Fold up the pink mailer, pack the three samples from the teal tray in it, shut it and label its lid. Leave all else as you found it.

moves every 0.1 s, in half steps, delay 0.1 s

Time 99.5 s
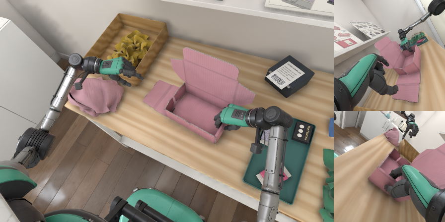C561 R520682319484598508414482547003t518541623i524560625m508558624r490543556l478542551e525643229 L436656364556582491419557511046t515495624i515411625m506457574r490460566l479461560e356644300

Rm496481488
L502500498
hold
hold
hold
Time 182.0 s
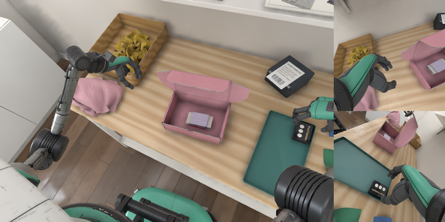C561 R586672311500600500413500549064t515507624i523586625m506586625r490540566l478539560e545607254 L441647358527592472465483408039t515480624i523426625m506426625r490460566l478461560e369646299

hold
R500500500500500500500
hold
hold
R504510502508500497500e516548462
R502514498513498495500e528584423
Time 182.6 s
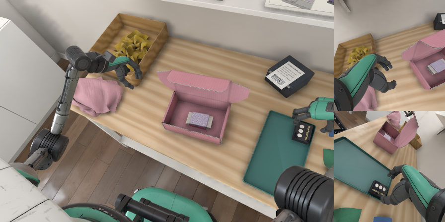C561 R586672312501600500413500549064t515507624i523586625m506586625r490540566l478539560e547611251 L441647358527592473465483408039t515480624i523426625m506426625r490460566l478461560e369646299

R499516492515498492500e525580417
R495514494519498490500e515558430
R496520496525496487500e507554433
R497526494529496487500
R499532494527498487500
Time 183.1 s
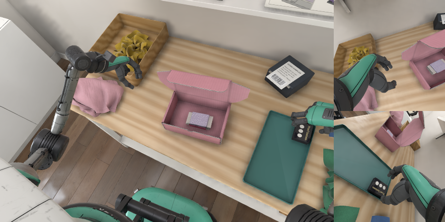C561 R587677311510598518412501547064t515507624i523586625m506586625r490540566l478539560e550628232 L441647358527592473465483408039t515480624i523426625m506426625r490460566l478461560e369646299

R502530498523498489500
R500534498513498495500
R498532500
R494526503
R492518505
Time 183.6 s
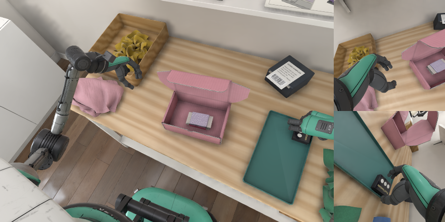C561 R587685311516594531411500546064t515507624i523586625m506586625r490540566l478539560e549633227 L441647357527592473465483408039t515480624i523426625m506426625r490460566l478461560e369646300

R489508505
R485502506
R483500508
R485502508
R490508505t501506500i500497500m500497500r500500499l501500499
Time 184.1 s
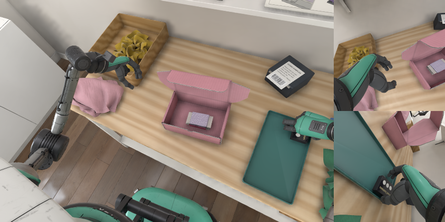C561 R584687313516594530411500546064t514507624i523586625m506586625r490540566l478539560e548635226 L441647357527592473465483408039t515480624i523426625m506426625r490460566l478461560e369646300

R496512502t501511500i500495500m500495499r500500497l501500497
R498510500t502516499i500493500m500493499
Rt502501500i500501500m500501500r500500501l500500501
R498508500t503497500l500500502
Rt503493501
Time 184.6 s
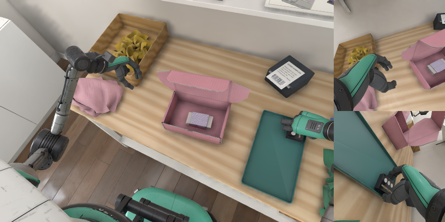C561 R583687314516594531411501546053t513514624i523582625m506582625r490540564l479539559e548635226 L441647357527592473465483408039t515480624i523426625m506426625r490460566l478461560e369646300

Rt504496501i501500500m500499500
Ri500499500m500499500
R504506498t504499500
R506506495t502501500m500499500
R506506495t502507500i500497500m500497500r500500499l500501499
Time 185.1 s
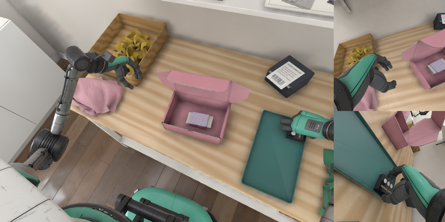C561 R583687314516594531411501546055t513513624i524583625m506583625r490540566l479539560e548635226 L440647357527592473465483408039t515480624i523426625m506426625r490460566l478461560e369646300

R506504495t502512499i500493500m500493499r500500497l501500497
Rt503519497i499489499m500490498l501500497
R504502498t502498500i500499500m500499500r500500499l501500500
Rr500500502l500500502
Rt503495501
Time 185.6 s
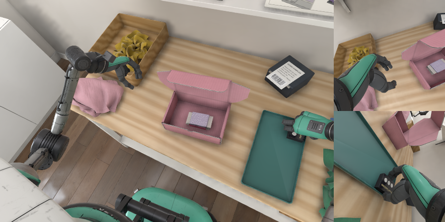C561 R584687313516594530411500546048t513517624i523579625m506580625r490540564l479539558e548635226 L441647357527592473465483408039t515480624i523426625m506426625r490460566l478461560e369646300

Rt503498501r500500502
Rt502508499i500495499m500496499r499500500
Rt503517497i499491499m500492498r500500497l500500498
Rt503522496i499489499m500489498
Rr500500497l501500497
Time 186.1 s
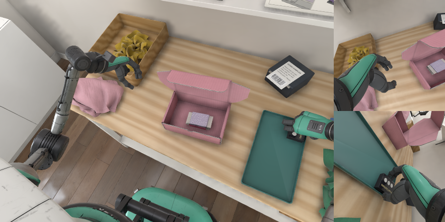C561 R584687313516594530411500546045t513518624i523577625m506578625r490540563l479539558e548635226 L441647357527592473465483408039t515480624i523426625m506426625r490460566l478461560e369646300

R498488500t503522496i499489499m499490498r500500497l501501497
R498468500
R500450500r500500497l500500498
R500444498m500490498r500500497l500500498
R500460498
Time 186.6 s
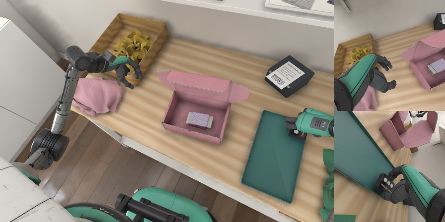C561 R584679313516594530411500546044t514518624i523578626m506578625r490540559l479540554e550633225 L441647358527592473465483408039t515480624i523426625m506426625r490460566l478461560e369646300

R500482498r500501498l500501498
R500496500
hold
Rr499501499l500501499
hold
R498488500
R492456499500502500500r500501499l500501499
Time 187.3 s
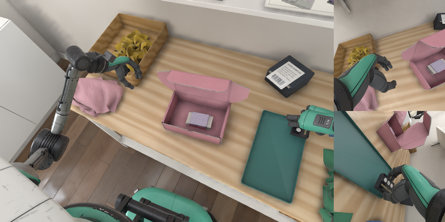C561 R584677313516594530411500546044t514518624i523578626m506578625r490541557l478541552e550632224 L441647358527592473465483408039t515480624i523426625m506426625r490460566l478461560e369646300

R484434498500508500500
R467448496500520500500
R455476495500532500500
R445492494500538502500
R441496494500538502500
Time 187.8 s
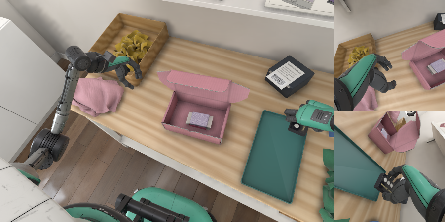C561 R577666312521594527420500560044t514519624i523578626m506578625r490542556l478542551e551633213 L441647358527592472465483408039t515480624i523426625m506426625r490460566l478461560e369646300

R439496495500538502500
R439496497500538500500e499496454
R441494496500538502500
R441496494500536502500t501521496r500501500
R441496494500536502500
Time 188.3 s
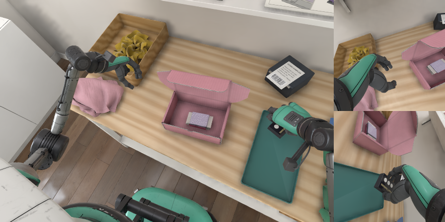C561 R562665311529594519445500584044t514519624i523578626m506578625r490542556l478542551e551633202 L441647358527592473465483408039t515480624i523426625m506426625r490460566l478461560e369646299

R441496496500538500500
R441496496500538500500
R439496497500538502500
R441494496500538502500
R443494496498538500500
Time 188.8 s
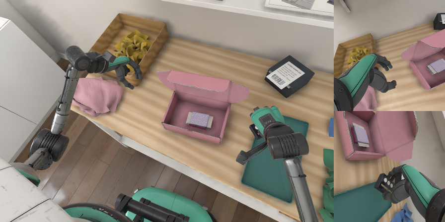C561 R546664309533594509476500597044t513518624i523577626m506578625r490543556l478542551e548638202 L441647358527592472465483408039t515480624i523426625m506426625r490460566l478461560e369646299

R443494496498538500500
R441494498500538500500
R440496503500538500500
R433496511500534500500
R418498523500526500500
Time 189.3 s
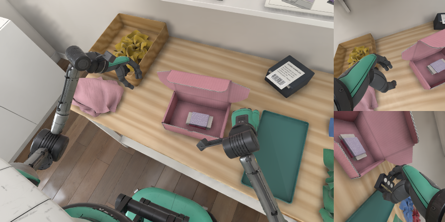C561 R531663309534594497510500599044t513518624i523577626m506578625r490543556l478542551e540648214 L441647357526592473465483408039t515480624i523426625m506426625r490460566l478461560e369646299

R405500534500520500500
R400502541498516500500
R400504545498516498500
R400504545500516498500
R410510544500516500500
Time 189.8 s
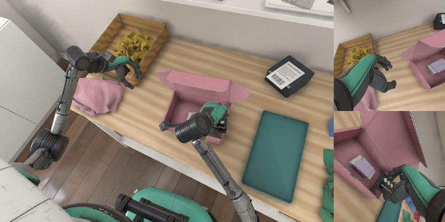C561 R507664318533594490528500596044t513518624i523577626m506578625r490543556l478542551e524654237 L441647358526592473465483408039t515480624i523426625m506426625r490460566l478461560e369646299

R438526545500512500500
R471544545500506500500
R497560543
R510566533
R510556517
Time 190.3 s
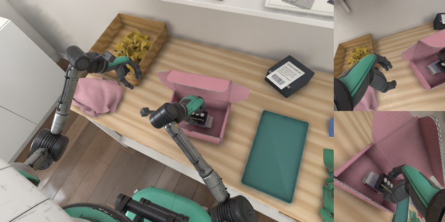C561 R496674330532594487535501594044t513518624i523577626m506578625r490543556l478542551e515655244 L441647358527592473465483408039t515480624i523426625m506426625r490460566l478461560e369646299

R504536504502500502500
R500518498
R500506498t501514498i500493499m500493499
Rt501503500i500498500m500498500
Rt501499500i500501500m500501500
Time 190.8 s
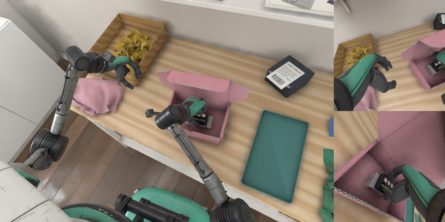C561 R497680331532594488535500594045t512518624i523578626m506579625r490543556l478542551e514656243 L441647357527592473465483408039t515480624i523426625m506426625r490460566l478461560e369646299

Rt501499500i500502500
Rt501498500i500502500m500502500
Rt501498500i500502500m500502500
Rt501493500i500505500m500506500r500499502l500499501
Rt501494500r500500504l501498505
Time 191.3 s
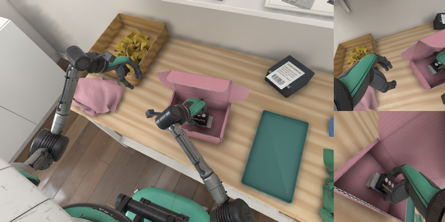C561 R497680331532594488535500594051t513515624i523581626m506581625r490543556l478542551e515656243 L441647358527592472465483408039t515480624i523426625m506426625r490460566l478461560e369646299

Rt501496500i500502500m500502500r500499503l500498503
Rt501499500m500499500r500498506l501498506
Rm500498500r500498505
R500498500r500500504l501499504
Rr500500502
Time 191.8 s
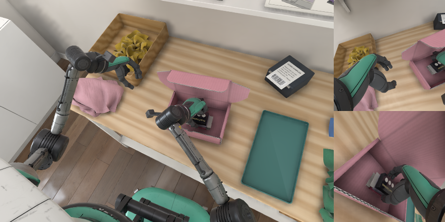C561 R497680331532594488535500594059t514510624i523584626m506584625r490540563l479539558e515656242 L441647358527592473465483408039t515480624i523426625m506426625r490460566l478461560e369646299

R500496500r500500502l500500501
Rl500500501
hold
hold
R499470490
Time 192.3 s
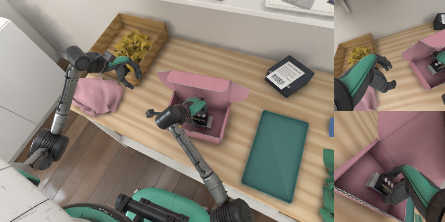C561 R497680331532594488535500594058t515510624i523584626m506584625r490541566l479539560e515656243 L441647358527592473465483408039t515480624i523426625m506426625r490460566l478461560e369646299

R498440478e513490509
R500430460
R502442443t500502500i500498500m500498500
R500460446503500510500t501504500i500499500
R499480458506500521500t500502500m500498500
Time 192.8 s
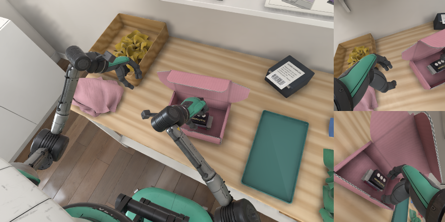C561 R497667322531594489535499594057t515511624i523583626m506583625r490541566l479539560e519656240 L441647358527592472465483408039t515480624i523426625m506426625r490460566l478461560e369646300

R498494466509500529500t500503500i500499500m500498500
R497498470509500531500t501508499i500495499m500495499r500500498l500501498
R495500470511500531500t500502500i500496500m500497500r500499500l500501500
R495500472511500529500t500507499m500496499
R496500482506502519500t500498500m500500501r500500501l500500501
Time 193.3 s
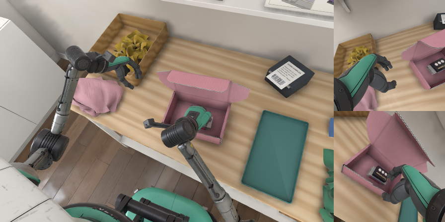C561 R495666314506600498535499594046t515517624i523579625m506578625r490540565l478540559e520660226 L441647358527592472465483408039t515480624i523426625m506426625r490460566l478461560e369646299

hold
hold
hold
hold
hold
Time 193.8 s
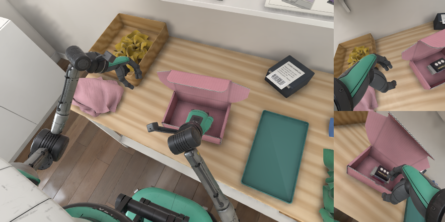C561 R494666313500600500535500594047t515516624i523578626m506578626r490540566l478540559e519661225 L441647358527592472465483408039t515480624i523426625m506426625r490460566l478461560e369646300

Rt500501500i500498499m500498499 L507504511498498486500t500501500i500499500
R500500500t500508499i500495499m500495498r500500499l501500499 L517508524495498472500m500499500
Rt500504501i500495500m500495500r500500501l501500500 L521510530492498467500
R500502500t500505500i500498500m500498500r499500500 L521510530494496464500t500502500i500499500m500498500
Rt501515497i500492499m500492498r500500498l500500499 L521510528494496464500i500499500m500499500
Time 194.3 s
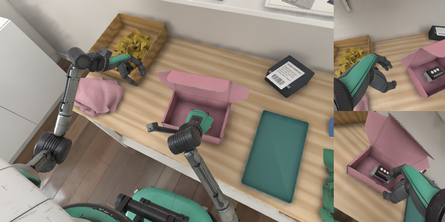C561 R494666313500600500535500594038t515521624i523574625m506574625r490540566l479540559e519661225 L445648363546583470463487408041t515481624i524425625m506424626r490460566l478461560e371649297

R500504500t500503500i500496500m500496500r500500501l500499500 L521512528494496464500i500498500m500499500
R500512500t499502501m500496501r500500501 L521510528494496466500
R500524500t499498502i500498501m500498502 L521512528494496466500t500501500m500499500
R500536498t500502500i500496500m500496500 L521512528494496464500
R500542500t500505500i500495500m500495500 L523512528494496464500t500502500i500499500
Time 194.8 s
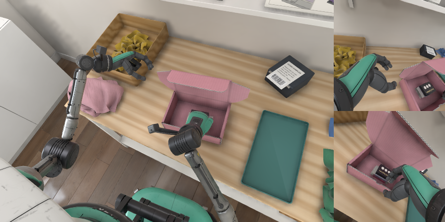C561 R494670313500600500535500593026t515527624i523568625m506567626r490540566l479539559e519661222 L452650370570563467463493407045t515483624i524423625m506423626r490460566l478461560e377653293

R500544500i500495500m500495500 L523512528494496466500
R500538500t500508498i500496499m500496499r500500499l500501499 L523512528494496466500i500499500m500499499
R500526498t502521493i499490497m500490496r500500497l500501498 L523512528494496464500i500499500
R498512500t500503500i500496500m500496500r500501500l500500501 L521512526496496466500m500499500e526500499
R500508500m500497501r500500501l500500501 L514506517498496480500e512498501
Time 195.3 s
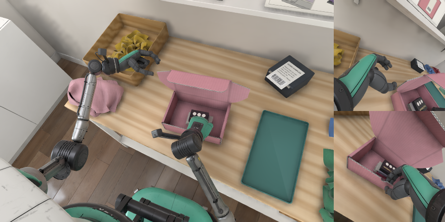C561 R494679313500600500535500594001t516542621i523558624m506558623r490540564l479539558e519662218 L458653378587537467464500407047t515484624i524422625m506422625r490460566l478461560e385654292

R500506500t499493502i501504501m500502501 L505502508e502500502
R500506500t501514495i499493498m500492497r500500498l500500499
R500506500t504530486i498485494m499485493r500500497l501500497 L500500498500500500500
Rt500500502i500498501m500500501r500500501l501500500
Rt500499501i500502501m499500500r500500501
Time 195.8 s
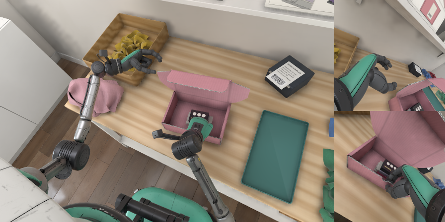C561 R494680313500600500535500594000t515542622i523556624m506556624r490540564l479539558e519662218 L459653378588534467465500406048t515484624i524422625m506422625r490460566l478461560e385654292

Rt502513495i499495498m499493497r500500499l500501500 L500500500
Rt504529484i497486493m499485492r500500497l500500497
Rt505530482i497485493m499484491
Rt505531482i497484493m499483491r500500497l501500498
Rr500500497l501501498 L500498500
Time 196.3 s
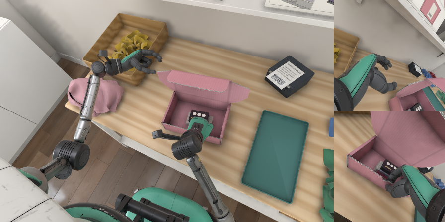C561 R494680313500600500535500594000t517543622i522555624m509555623r490540562l479539556e519662217 L459653378588534467465500406048t515484624i524422625m506422625r490460566l478461560e385654292

Rl501501498
Rt503530482r500500497l500500498
Rl500500498
L500498500
Ri499485493r500501498l500501498
R500504498 L510498495
R500512498 L525500485500502500500e492500497
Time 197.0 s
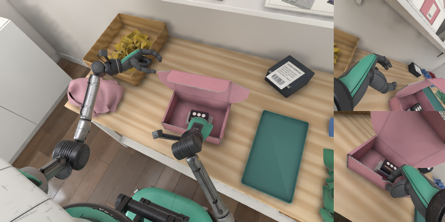C561 R494680313500600500535500594000t517543622i524555624m509555624r490541558l479541552e519662217 L459653379588534467465500406048t515484624i524422625m506422625r490460566l478461560e385654292

R500520498t503531482i496487494r499501499l500501499 L534500476e487504495
R498528498 L531500470498500500500
R498532498t503530482i495486493m496485492r500501499 L520502464494500501500
L507504455488500503500
R500530498r500502499 L501506452485500506500
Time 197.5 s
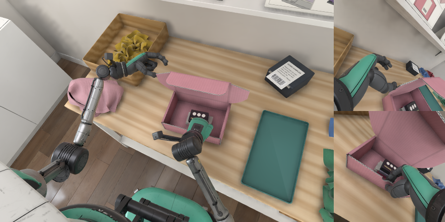C561 R494681313500600502535498593000t516543622i524554624m508554623r490542556l478542551e519662216 L465652371588534466465498407047t515484624i524422625m506422625r490460566l478461560e383657288

L507508449483502508500t500501501
L519506452485502506500t500502501
L531504454487500505500t501503501
L542504461
L551504470t501507500e511504493
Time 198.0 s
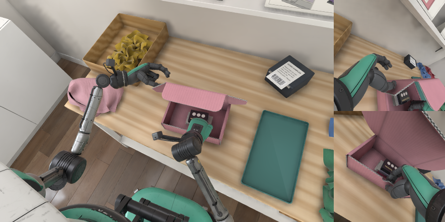C561 R494681313500600502535498594000t516542622i523553623m507553623r490543556l478542551e519662216 L468653358586534462465484408043t515480624i524422625m506422625r490460566l478461560e381661283

L552504480498502500500t500504500i500502500m500502500e506498503
L541502489e501494510
L528502497t498499500i500505500m500505500e501496508
L524502501t499497500i500501500m500502500
L522502502t500486498i500506500m500506499r500500498l501500498
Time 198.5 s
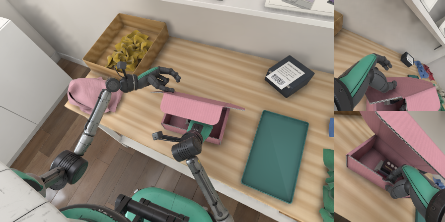C561 R494681313500600502535498594000t516542622i523554623m507554623r490543556l478542551e519662216 L478653353586533460464483408040t516480624i524425625m506425625r490460566l478461560e382660284

L516502502t501473493i499512498m500512496r500500497l501500497
L512502503t501474492i499514497m500513496
L509502505t502474489i498516496m499516495r500500497l501500497
L509500505t501490496i499509498m500509498r500500497
L509500505t500497500r500500497l500500498e495496507
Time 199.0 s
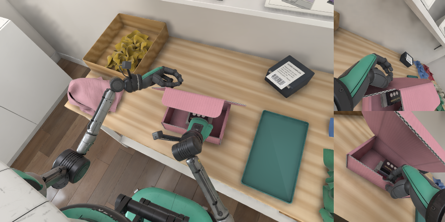C561 R494681313500600502535498594000t516543621i523554623m507554623r490543556l478542551e519662217 L481653354585534460464483408000t518449615i522440622m506442620r490460563l479461556e384659285

L509500505t499504504i500503500m500499502r500500497l500500498e493494509
L507500505t498510505i501500501m500497503r500500497l500500498
L509500505t498515506i501497502m500495504l500499498
L509500505t498511505i501498502m500497503r500499498l500499498
L509502505t500497500i500503500m500503500r499498500l500499500
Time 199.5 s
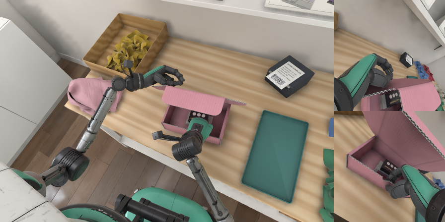C561 R494681313500600502535498594000t516542621i523554623m507554623r490543556l478542551e519662217 L483653354585534460464483408005t516460622i523439624m506440624r490460559l479460553e384658286

L509502505t502480492i498512496m500511495
L509502505t503477490i498513495m500512494r499499499l500499500
L507500505t504475486i498514494m499513493r500499498l500499499
L506500503t502484492i499510496m499508497l500499498
Lt501493496i499506498m500503499r500499498l500499498
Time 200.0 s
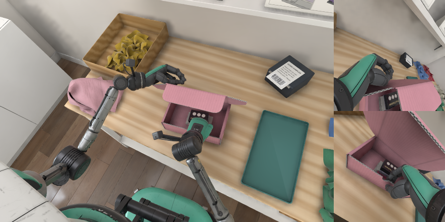C561 R494681313500600502535498594000t516543621i523554623m507554623r490543556l478542551e519662217 L484653355586534460464483408000t516450619i523444624m505448621r490458557l478459552e385658287

Lt500502501i499503500m501498502r500499498l500499498
Lt499509503i500499501m501495503r500499498l500499498
Lt498510503i500499501m500495503r500499499l501500500
Lr500501502l501501502
Lt499498500i500503500m500501500r500501504l501502504
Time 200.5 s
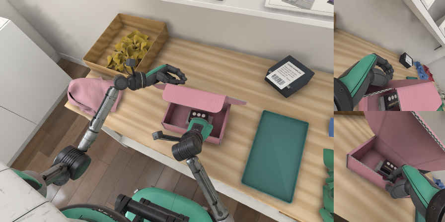C561 R494681313500600502535498594000t516542621i523554623m507554623r490543556l478542551e519662216 L485653355586534461464483408000t516457622i524443625m506444624r490457555l478458550e385658287

Lt502481492i498510496m499509495r500501504
L500504504t504469483i497517492m499516491r500500501l500501501
L503506506t504472483i497515492r500500499l500499499
L503506506t503482490i498510495m499509495r500499497l500499498
Lt501491495i498506498m498505498l500499498
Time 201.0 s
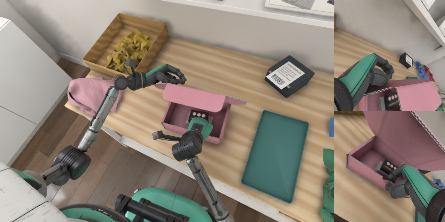C561 R494681313500600502535498594000t516543621i523554623m507554623r490543556l478542551e519662217 L485653355586534461464483408000t516450619i524447624m507448622r490458558l478459552e385658287

Lt500499499i499502500m499501500r500499498l500499498
Lt499508502i500498501m501496502r500499498l500499498
Lt499510503i500497501m501495503
L498502502t498509503r499500500l500500501
L496502502t498509503i500498501m500496502r499501502
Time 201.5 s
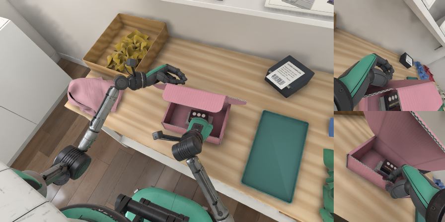C561 R494681313500600502535498594000t516543621i523554623m507554623r490543556l478542551e519662217 L485653355586534461464483408000t515456621i524443625m505445624r490456555l478457550e385658287

L492504501t499509502i500497501m501496501r500502505l501502506
L492504499i500498500r500502506l501503506
L492504499t500509501i500496500m501495500
L492502499t501505502i500499500m500499500
L492504499t501508501i500495500m500495500r500500502l500500502
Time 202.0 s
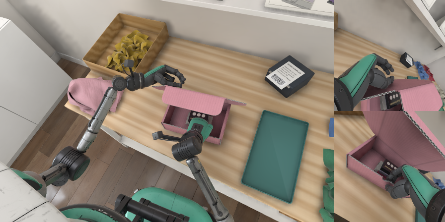C561 R494681313500600502535498594000t516543621i523554623m507554623r490543556l478542551e519662216 L482653355586534461464483408013t514467624i524439626m506439626r490459562l478461556e383659286

L492504499t501504501i500500499m500499499r500500502
L492504501t500508500i500495499m500494499r500500502
L492502501t500505501i500499500m500499500r500500502l501500502
L486504502t499509500i500494500m500494500
L478504502t499506500i500498500m500499500
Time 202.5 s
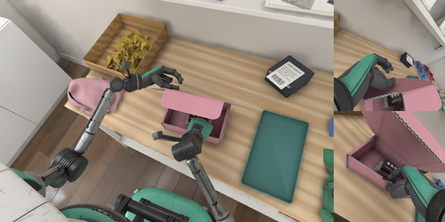C561 R494681313500600502535498594000t516542621i523554623m507554623r490543556l478542551e519662216 L480653354586534461464483408023t517473625i524435625m506435625r490459564l478461559e381659285

L465504508t498510499i500494500m500494500r500501501
L449502514t498506500i500498500m500499500
L437502515503502506500t497510499i500495500m500494500
L433502515505508513500t497507500i500498500m500498500
L431500516508512521500t497509500i500496500m500495500
